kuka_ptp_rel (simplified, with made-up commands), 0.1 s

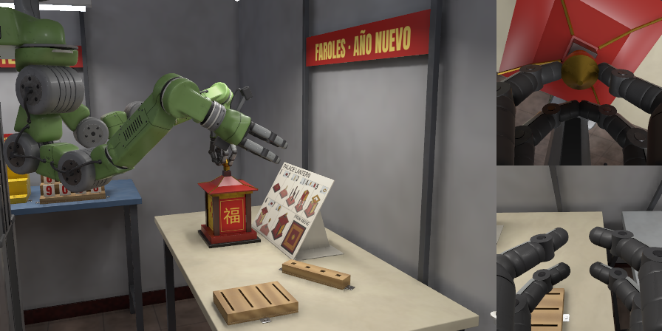R joints 45 -27 93 63 69 -98 86, 547 -447 435, 87 0 -50, 0 -100 0, 18, tips 18 -17 147, 18 17 146, -18 17 146, -18 -17 147. L joints 7 34 61 14 53 -138 159, 640 265 296, 0 0 -100, 39 -92 0, 25, tips 19 21 145, 18 -20 146, -18 -4 140, -18 5 140. Torso joints 792. Base. Camera 136 -1402 576, 34 93 -17, 94 -34 -2

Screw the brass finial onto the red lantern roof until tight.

R: GRIP(17.6)
L: PTP_REL {A1 0.34, A2 -0.05, A3 -1.02, A4 1.64, A5 0.96, A6 -1.25, A7 -9.54}
L: GRIP(10.1)
